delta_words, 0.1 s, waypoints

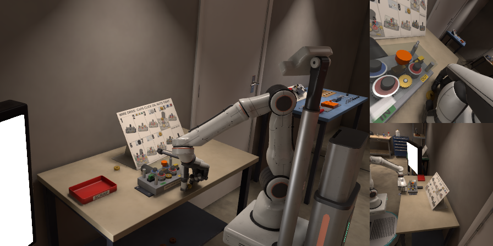R 67 789 1329, 0 100 0, 45 0 89, 19, tips 24 38 154, 24 95 156, 9 62 105, -14 57 93, -30 55 84. Base. Camera 794, 2 34 94, 100 -6 0

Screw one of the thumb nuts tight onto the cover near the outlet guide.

R right 1 down 6 ccw 1t499499500i500500500m500500500r500500499l500500500 B500499500
